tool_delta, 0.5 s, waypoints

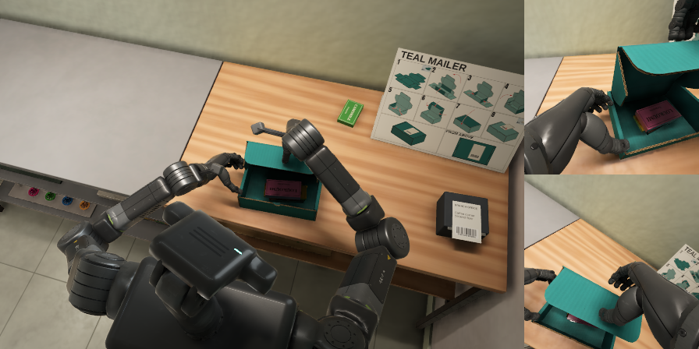R 32 965 605, -18 98 -2, 21 6 98, 51, tips 15 14 125, 21 80 126, 4 81 126, -12 81 122, -28 83 109. L -105 1104 597, 58 81 -10, -14 -3 -99, 74, tips 20 -2 124, 21 -91 125, 4 -90 125, -13 -91 121, -27 -93 108. Base. Camera 1969, -3 88 48, 100 4 0

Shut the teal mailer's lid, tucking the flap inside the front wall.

R494475544493500499502t500500500i500500499m500500500r500499501l500499500 L495502509499499500497t495497501i499502501m500500500r500500500l500500500 B500500500
